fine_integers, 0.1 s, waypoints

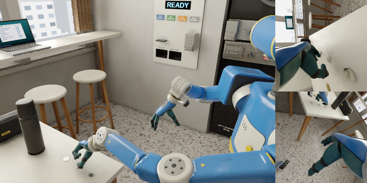R 384 -267 77, -21 0 -98, 98 0 -21, 96, tips 15 -12 123, 21 106 124, 4 106 125. L 782 -57 24, 55 34 -77, -52 85 0, 18, tips 16 -24 107, 17 -70 107, 6 -44 74. Base. Camera 494 631 679, 3 -91 -42, -100 -3 0
38430,-26744,7680,-21064,-21090,2236,9600,1505,-1203,12307,2120,10564,12425,405,10633,12533,78242,-5693,2373,-6650,23656,2438,1819,1647,-2370,10660,1686,-7021,10743,611,-4358,7410,0,0,0

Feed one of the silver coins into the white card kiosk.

38431,-26718,7688,-21099,-21063,2183,9600,1500,-1198,12308,2123,10560,12426,403,10630,12534,78282,-5692,638,-6656,23656,2441,1823,1652,-2351,10670,1662,-7030,10715,610,-4359,7415,-1,-2,0
